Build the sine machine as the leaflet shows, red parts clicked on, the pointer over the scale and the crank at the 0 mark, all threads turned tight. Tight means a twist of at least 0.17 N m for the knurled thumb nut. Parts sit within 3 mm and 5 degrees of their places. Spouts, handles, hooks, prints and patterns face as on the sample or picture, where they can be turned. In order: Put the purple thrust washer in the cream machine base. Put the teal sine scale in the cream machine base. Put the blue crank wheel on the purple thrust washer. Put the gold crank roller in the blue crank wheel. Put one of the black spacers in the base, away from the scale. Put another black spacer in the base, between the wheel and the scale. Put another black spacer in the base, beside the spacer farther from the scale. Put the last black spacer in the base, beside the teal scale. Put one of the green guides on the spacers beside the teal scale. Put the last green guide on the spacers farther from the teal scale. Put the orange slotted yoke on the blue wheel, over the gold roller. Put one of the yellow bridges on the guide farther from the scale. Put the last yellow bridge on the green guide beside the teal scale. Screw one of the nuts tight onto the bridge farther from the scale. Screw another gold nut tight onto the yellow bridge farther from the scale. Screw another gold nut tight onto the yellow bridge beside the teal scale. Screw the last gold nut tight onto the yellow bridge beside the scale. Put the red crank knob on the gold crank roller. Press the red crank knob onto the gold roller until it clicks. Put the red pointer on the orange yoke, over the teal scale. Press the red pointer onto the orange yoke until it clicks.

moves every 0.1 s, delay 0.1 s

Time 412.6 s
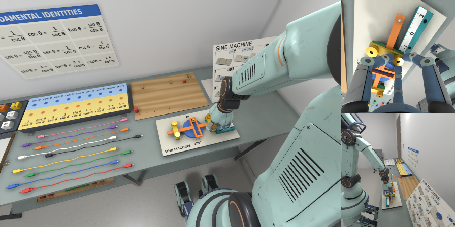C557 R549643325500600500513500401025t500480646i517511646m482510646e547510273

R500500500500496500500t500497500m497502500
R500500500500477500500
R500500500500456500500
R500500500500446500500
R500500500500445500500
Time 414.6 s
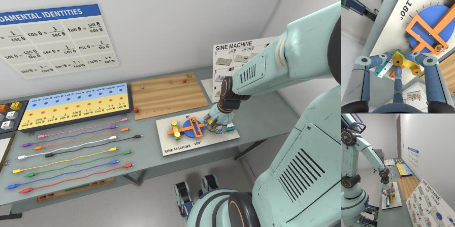C557 R549643325500600500457500590035t500475646i522513646m478513646e547510273

R500500501500445500500
R500500500500445499500
R500500500500445499500
R500500500500445500500
R500500500500445500500
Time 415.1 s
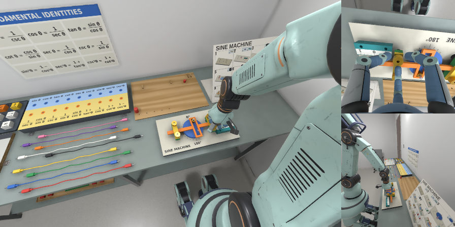C557 R549643325500600500400500508035t500475646i522513646m478513646e547510273

R500500500500446500500
R500500500500445499500t500504500i497498500m504498500
R500500500500445499500t500509500
R500500500500448500500t500504500i497498500
R500500500500466500500t500504500i496498500m504498500
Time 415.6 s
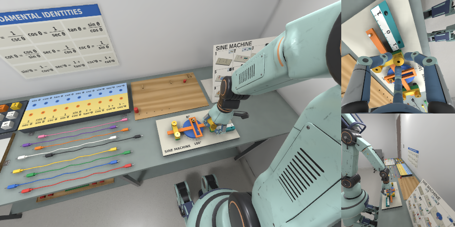C557 R549643325500600500443500418029t500478646i520512646m480512646e547510273

R500500500500484500500t500503500i496498500m504498500
Ri496498500
R500500500500499500500t500501500i498498499m502499499
Rt500504498i493495497m506497497
Rt500507496i489493494m510494494
R500500500500503500500t500508496
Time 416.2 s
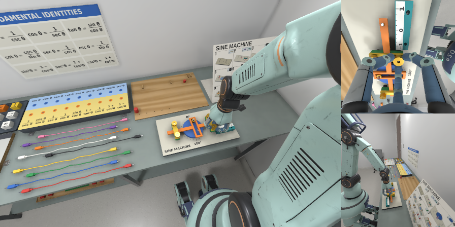C557 R549643325500600500473500404021t500482646i517510647m484509646e547510273

R500500500500520500500
R500500500500538500500
R500499500500546500500
R500499500500547500500t500508496i488494494m510493495
R500500500500548500500t500510496i486494493m511492494
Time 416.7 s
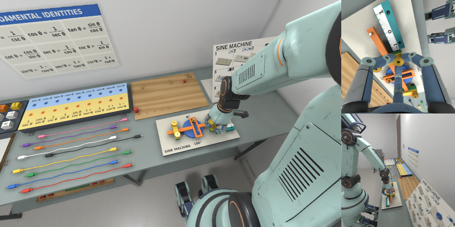C557 R549643325500600500432500427019t500483646i516509646m485509645e547510273

R500499500500548500500t500511495i484493492m513492493
R500499500500548500500m513492493
R500500500500548500500
R499499500500548501500
R499499501500546501500
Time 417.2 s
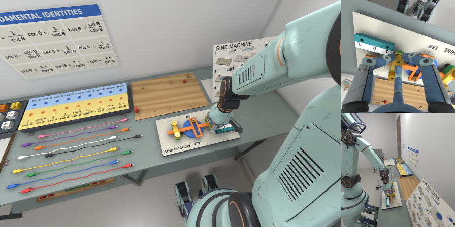C557 R549643325500600500400500508019t500483646i516509646m485509645e547510273

R500499501500532500500
R500499501500517500500
R500499501501507500500
hold
hold
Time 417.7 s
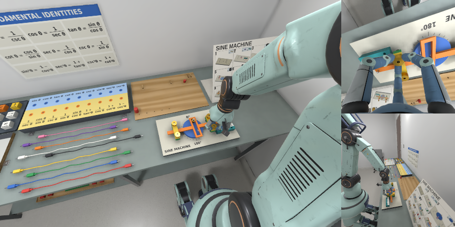C557 R549643325500600500417500555019t500483646i516508646m485508645e547510273

hold
hold
R499499501500521500500
R499499501500542500500
R500499501500549500500
R500499501500550500500
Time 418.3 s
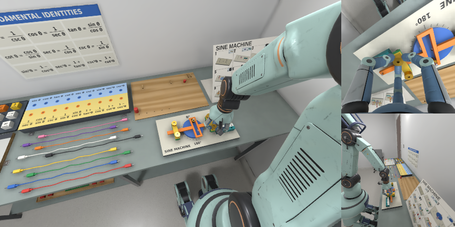C557 R549643325500600500437500578018t500483646i516508646m485508645e546510273

R500499501500551501500
R500499501500551501500
R500499501500550500500t500511494i484495492m512491493
R500499501500550500500
R500499501501551500500
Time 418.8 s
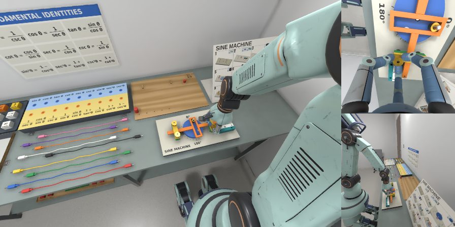C557 R549643325500600499526501597019t500483646i516508646m486509645e547510273

R500499501500551500500
R500499501500551500500
R500499501500548500500m510488493
R499499501500534500500t500512494i485496492m509487493
R500499501500518500500i484497492m508485493
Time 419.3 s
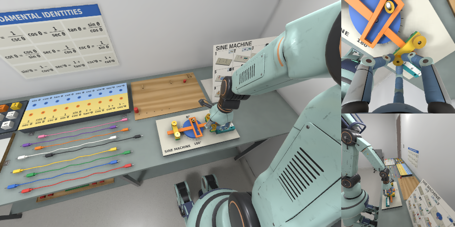C557 R549643325500600500595500531018t500483645i515507645m487512645e547510274

R500499501501508500500
Ri484498492m507483493
hold
Ri484499493m506482493
R500499501500503500500
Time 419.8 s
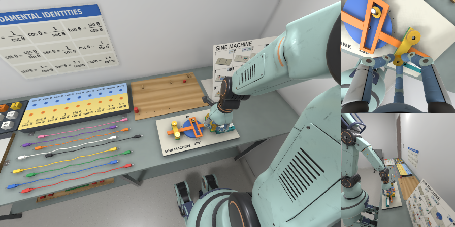C557 R549643325500600500598500520018t500483645i515507645m487512645e547510273

R500499501500516500500
R500499501500527500500m506481493
R499499501500524500500
R500499501500514500500
Rm512490493
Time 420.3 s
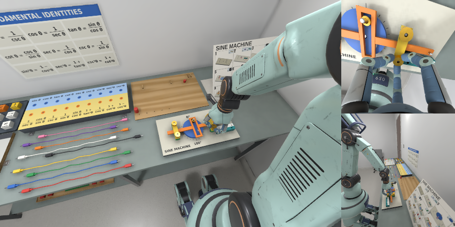C557 R549643325500600500600500492018t500483645i515508645m483505646e547510273

hold
Ri484500493m513491492
hold
R500500500500501500500
hold
R501500500500502500500m514491492
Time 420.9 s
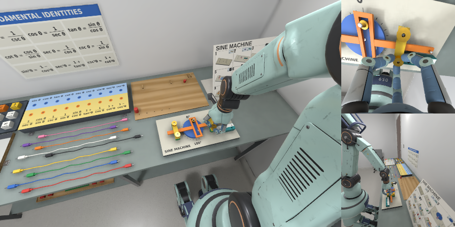C557 R548643326500600500599500487018t500484645i514508645m482506646e547510273

hold
hold
R501499499500501500500
hold
R501500500500501500500m515492492
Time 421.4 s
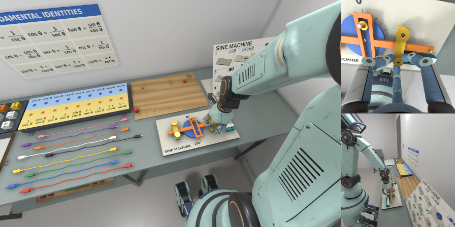C557 R549643325500600500599500485018t500484645i515508645m483506646e547510273

hold
hold
R501500500500518500500
R501500499500536500500
R501500499500542500500
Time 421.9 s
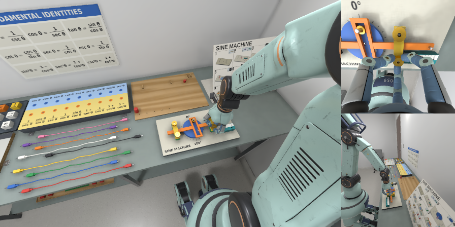C557 R549643326500600500592500460018t500484645i516505645m484509646e547510273

R501500500500541500500t500509495i483503493m513488491
R501500500500529500500t500509496i482506494m511485492
R501500499500516500500i481508493m510482491
hold
Rt500508496m514482489
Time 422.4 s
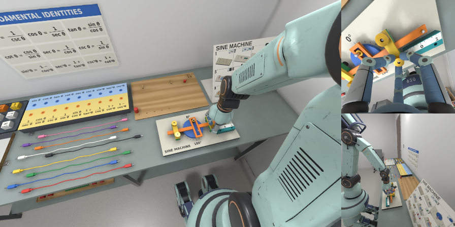C557 R548643326500600500566500425018t500485644i516503645m483509646e547510273

R501499498500501500500
Ri482508494m515485490
Rt500506497i487503495m512490493
Rt500502499i496501499m504496498
R501500498500501500500t500499500i501501500m499501500
Rt500497500i502503500m497502500
Rt500495500i504504500m495502500
Rt500492501i506508501m494504500
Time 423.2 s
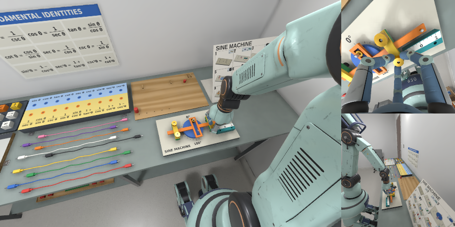C557 R549643326500600500565500424023t500482645i519503645m481510646e547510273

Rt500491501i505509501m496503500
Rt500494501
R500500500500497500500t500499501i499504501m501500500
R500500499500479500500
R500500499500460500500
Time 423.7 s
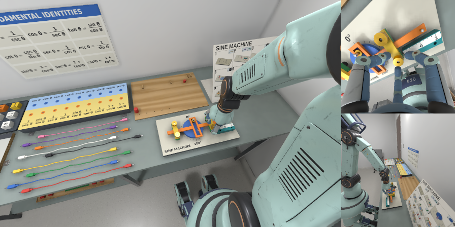C557 R549643325500600500569500428036t500474646i523512646m477513646e547510273

R500500499500452500500
R500500500500454500500t500505500i496498500m504498500
R500500500500469500500m508496500
R500500500500485500500t500505500i496498500m503498500
Rt500505500i496498500m504498500
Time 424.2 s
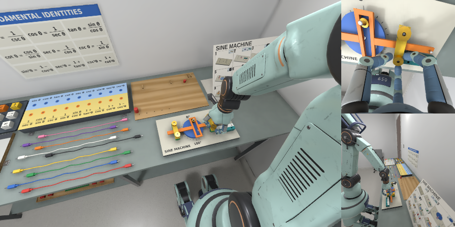C557 R549643325500600500600500491027t500479647i519511646m482510646e547510273

Rt500504500i496498500m503498500
Rt500501499i498499499m502499499
Rt500506497i493496496m507496496
R500500500500503500500t500511494i486492492m513492492
R500500500500517500500t500514493i483490490m517490490
R500499500500531500500m516491491
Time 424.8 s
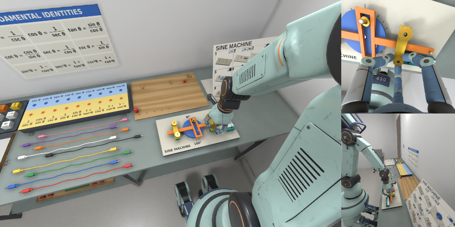C557 R549643325500600500600500491020t500482646i516509646m485508645e547510273

R500499500500538500500i483492491
R500499500500538500500t500510496i485496493m511490494
R500499500500527500500t500508497i485500494m507489495
R500499500500514500500t500510496i482502493m507485494
R500499500500506500500t500511495i479502492m508482492
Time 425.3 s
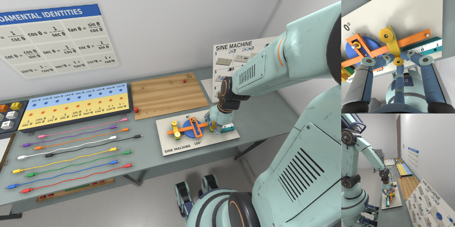C557 R549643325500600500577500436019t500483646i518503645m489513645e547510273

Rt500512494i478502491m509481491
Rm508480491
hold
Rm507479491
hold
R500499500500502500500
R500499500500505500500t501513494m506478491
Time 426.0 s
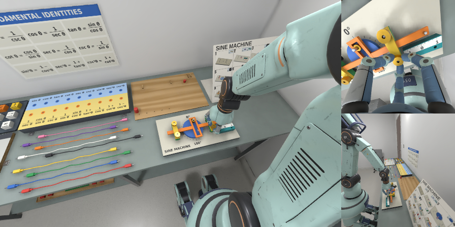C557 R549643325500600500575500434018t500483646i515508645m489512645e547510273

R500500500500506500500
hold
hold
Rt501510495i486498494m508486493
R499499500500502500500t500503498i495500498m502495498
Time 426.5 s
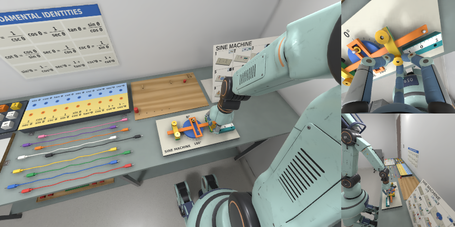C557 R549643325500600500572500430018t500482646i515508645m489512645e547510273

Rt500499500i501501500m499500500
Rt500497500i502502500m497501500
Rt500495500i504502500m495501500
Rt500492500i506504500m490502500
Ri506504500m489501501
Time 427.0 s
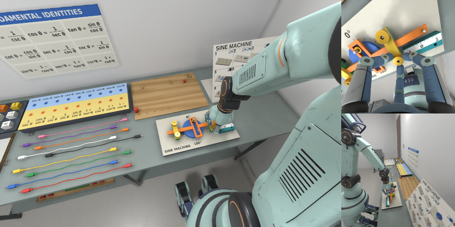C557 R548643325500600500571500429026t500478646i519510646m486514645e547510273

Rt500497501i504503501m492500502
R500499500m496499501
R500496500
R499492501500499500500
R494488502500496500500
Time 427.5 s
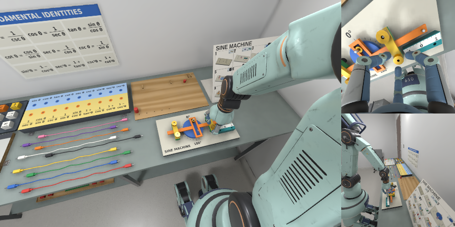C557 R548641325500600500571500429038t500474647i524513647m477514646e547510272

R486487504500493500500t500502500i498500500m501499500
R476490508500488500500t500506498i493497498m506496498
R466494512500484500500t500502500i498500500m501499500
R456498514500479500500t500507498i492495497m508495497
R449499516500476500500t500499501i501500501m499500501
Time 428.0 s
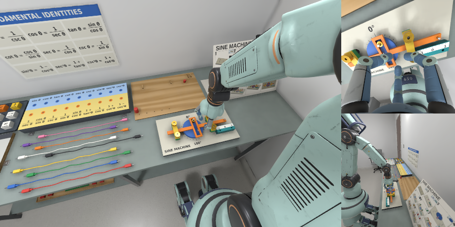C557 R533636330500600500586500450029t500478646i520512646m480511645e544510271

R443499519500475500500
R441500519500475501500m497502502
R441500519500475501500t500498500
R441500519500475501500
R441500519500476501500
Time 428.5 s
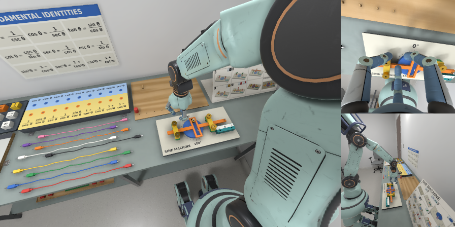C557 R505636339501600500600499490031t500476647i520512647m479512647e536514280

R441501519500476501500
R442501520500475501500
R442500519500475501500
R444500518500475501500
R448502517500476501500
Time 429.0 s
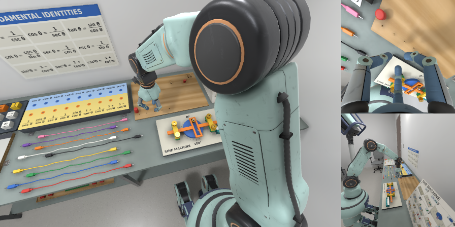C557 R470636350501600500591500541032t500476646i521512647m479512647e517528293

R455504515500479501500
R463506512501482501500
R474509509501486501500
R482511506500491501500
R490512504500495501500
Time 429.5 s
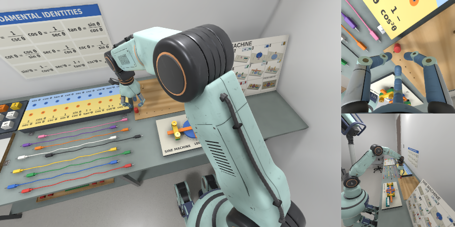C557 R452639355500600500575500566032t500476646i521512647m479512647e507538299

R495512502
R498508501501499500500
R500505500
R501503499500500500500
hold
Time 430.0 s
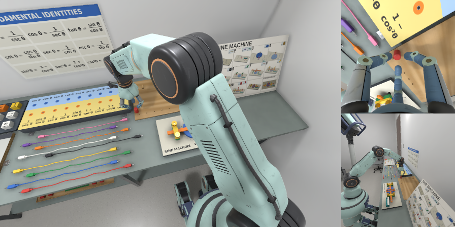C557 R450644356500600500573500568032t500476646i521512647m479512647e505542301

hold
R502504498
R504509495
R503512496
R501513499
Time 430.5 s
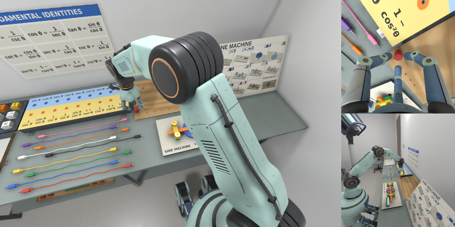C557 R451648355500600500573500568032t500476646i521512647m479512647e505542301

R500512501
R500510500t500505500i496498500m505497500
R500507500
R500505500i495498500
Rt500505500i495497500m505497500
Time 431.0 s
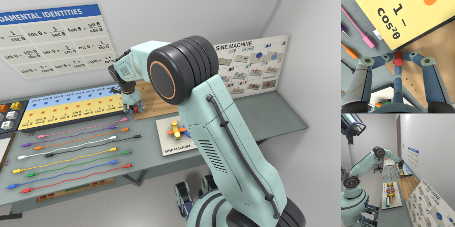C557 R451652355500600500573500568023t500480646i517510647m483509647e504544302

Rt500505500i496497500m505497500
Ri495497500m505497500
Rt500501499i496498498m504498498
Rt500505497i491495495m508495495
Rt500510495i486493492m513493492
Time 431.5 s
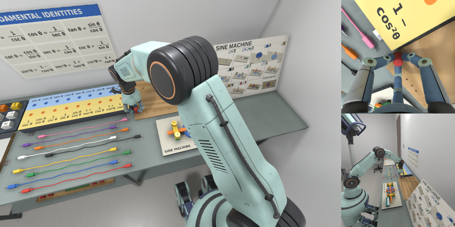C557 R451652355500600500573500568018t500483647i515508647m486508647e504544302

Rt500511495i486493492m514493492
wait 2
R500496500
R501491500
R506485498500501500500
R513479497500503500500
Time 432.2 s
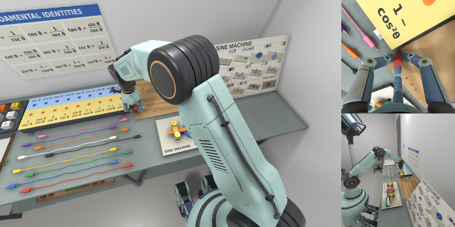C557 R452650355500600500573500568016t500484646i514508646m486507647e505542301

R523474494500505500500
R533473491500507500500
R544476489500509500500
R552481487500511500500
R557488485499511500500
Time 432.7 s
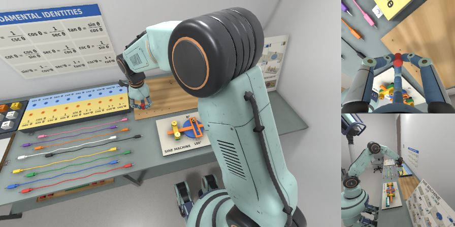C557 R466638351499600501580500560016t500484646i514508646m486507647e516530295

R560493484499511499500
R561496485499511499500
R561498485500511499500
R558499485500512499500
R555500486499512499500
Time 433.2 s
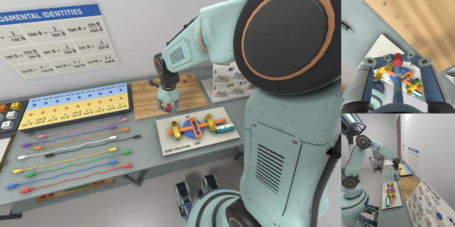C557 R499634343499600501591501542016t500484646i514508646m486507647e533517283

R548500488499510499500
R540500490500508499500
R529501493500506499500
R520503495500504499500
R512506497500503500500
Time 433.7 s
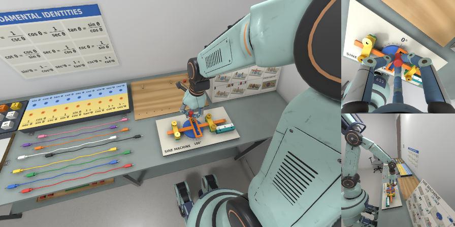C557 R524634337500600500597500525016t500484646i514508646m486507647e542512275

R506507499
R502506500
R500504500500500499500
R500503500
hold
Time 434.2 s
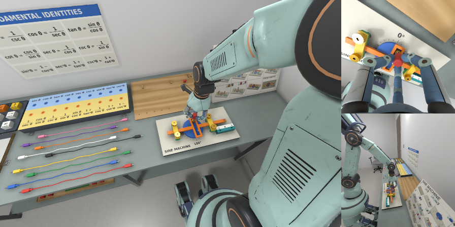C557 R526637336500600500597500523016t500484646i514508646m486507647e542512276

hold
hold
R500502499499500500500
R499504498
R499504499
R500503499
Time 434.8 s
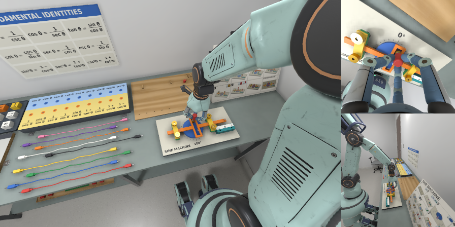C557 R526638336500600499597500522016t500484646i514508646m486507647e542512278

R500503500
R500504500
R500504500
R500504500
hold
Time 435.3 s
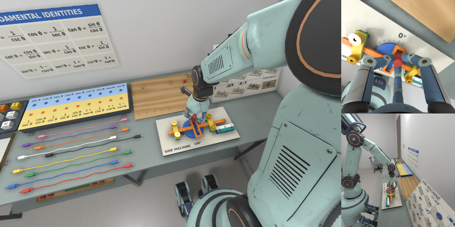C557 R526640336500600499597500522016t500484646i514508646m486507647e541513279

hold
hold
R499501500
R498502500
R497502500
R496502500
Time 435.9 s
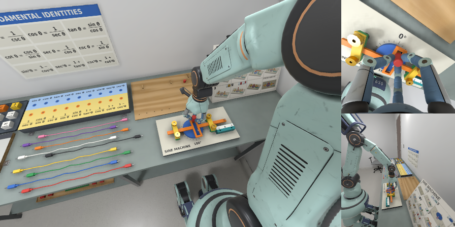C557 R526641336500600499597500522016t500484646i514508646m486507647e541513280

R495502499
R496501499
R497501500
R498501500t500508497i490494495m511495495
Rt500503499i497498499m504498499
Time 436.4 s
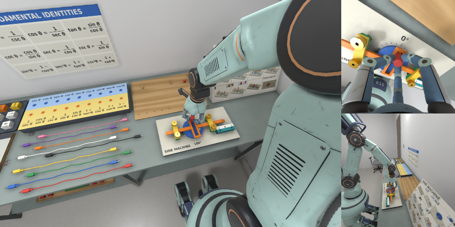C557 R524642336500600499597500522016t500484646i514508646m486507647e540514280

R499500500t500499500i501501500m499500500
Rt500497500i502502500m497501500
Rt500495500i504502500m495502500
Rt500493500i506503500m493504500
Rt500495500i505503500m495504500
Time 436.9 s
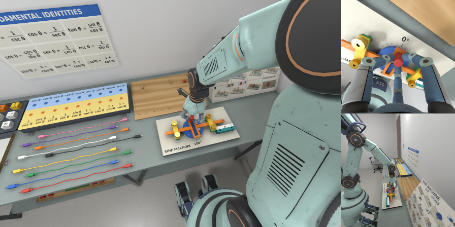C557 R523642336500600499597500522022t500481646i517510647m484509647e540514280

Ri502502500m497502500
R501499500
R500494500
R500488500
R500486500
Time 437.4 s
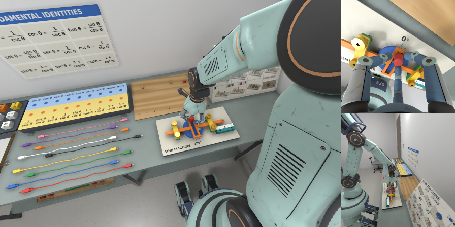C557 R523640335500600499597500522032t500476646i521512647m479512647e541513278

R500487501500501500500t500505500i495497500m505497500
R499492501
Ri495497500m505497500
Rt500505500i495497499m506497499
Rt500505500i495497499m505497499
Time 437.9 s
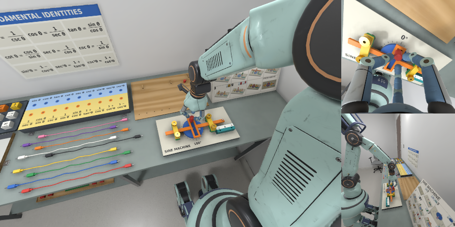C557 R523636336500600500598500522023t500481646i516510647m483509647e541512276

Ri495497500m505497500
Rt500505500m504498500
Rt500505500i496498500m504498500
Ri496497500m505498500
Rt500505500i496497500m504498500
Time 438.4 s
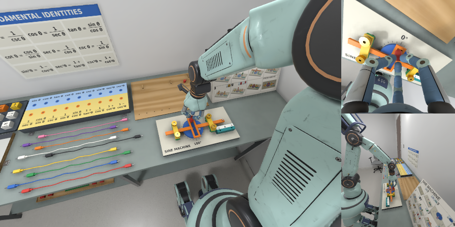C557 R523636336500600500598500522008t500488647i510506647m489506647e541512276

Rt500505500i496497500m504498500
Rt500505500i495497500m505497500
Rt500501499i498499499m502499499
Rt500504498i494496497m506496497
R500502501t500505497i493496496m507496496
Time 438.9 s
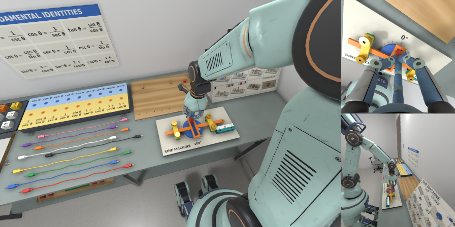C557 R523636336500600500598500522000t500492647i507504648m493504648e541512276

R500504501501499500500
R500506500t500505498
R500507500
R500510499
R500512498
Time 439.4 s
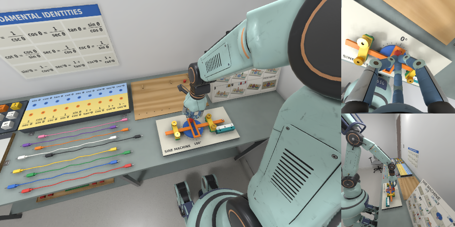C557 R523637337500600501597500523000t500492647i507503647m494503647e541512277

R500514498
R500515498i494498497m505498498
R500516498t500508497i490496496m508496497
R500517498
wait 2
R500512498
R500507498
